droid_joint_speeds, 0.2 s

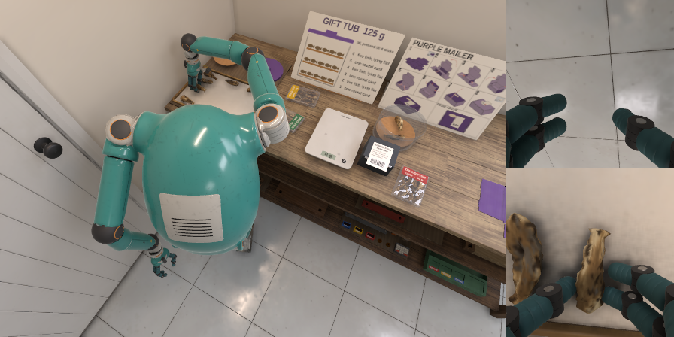R joints 123 19 -78 64 -88 84 86, 542 127 788, 2 7 -100, -97 26 0, 23, tips 0 -20 145, 12 24 147, -12 17 147. L joints -33 13 -17 79 -164 30 -39, -250 251 340, -30 -11 -95, 77 -61 -17, 39, tips 0 29 146, 12 -28 146, -12 -28 146. Torso joints 324. Base. Camera -454 -212 1678, 51 4 -86, 4 -100 -3

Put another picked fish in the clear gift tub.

[0.07, 0.02, 0.04, 0.01, 0.04, 0.06, 0.01, 0.97, 0.000, -0.002, 0.000, 0.000, -0.014, 0.001, 0.000, -0.002, 0.001, 0.00, 0.00, 0.00, 0.00, 0.00, -0.01, 0.00, 0.68, 0.000, 0.000, 0.000, 0.000, 0.000, 0.000, 0.000, 0.000, 0.000, 0.000, 0.000, 0.000, 0.00]
